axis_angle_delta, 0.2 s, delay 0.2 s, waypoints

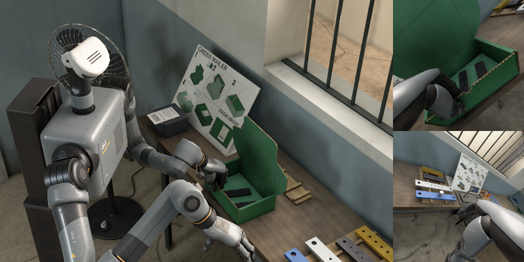R 541 -264 229, 0 0 -100, 100 0 0, 96, tips 17 -13 122, 29 106 123, 6 107 125, -18 107 121. L 427 166 53, -1 0 -100, -76 -65 1, 1, tips 17 -37 124, 24 -55 124, 6 -55 125, -13 -54 121. Base. Camera 692 -1267 1414, -18 77 -61, 98 22 -1

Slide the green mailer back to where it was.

right position: -0.1 -0.1 0.0
left position: 0.0 0.0 0.1; rotation: -0.15 0.05 -0.99 0.5; gripper: 2.0; thumb: 0.0 1.3 -0.1; index: 0.1 -1.3 0.0; middle: 0.0 -1.3 0.0; ring: -0.1 -0.9 -0.1
base: 0.0 0.0 0.0
